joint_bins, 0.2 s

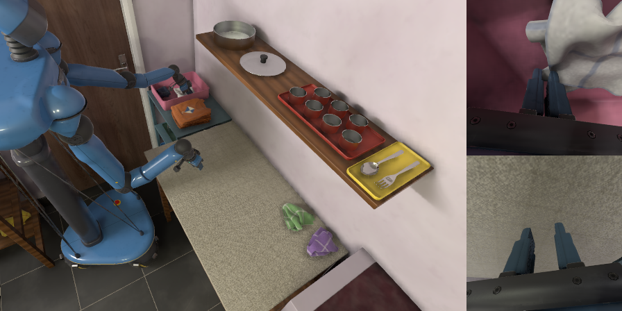R joints 12 8 117 12 -105 -32, 517 -263 61, 35 13 -93, -42 91 -4, 30. L joints 15 53 32 21 -64 -46, 781 327 23, 44 -21 -87, 44 90 0, 9. Torso joints 608. Base. Camera 136 -1064 1147, 40 53 -75, 84 -53 7

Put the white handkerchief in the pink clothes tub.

128 128 128 128 128 128 82 129 127 129 128 129 127 17 128 128 128 128
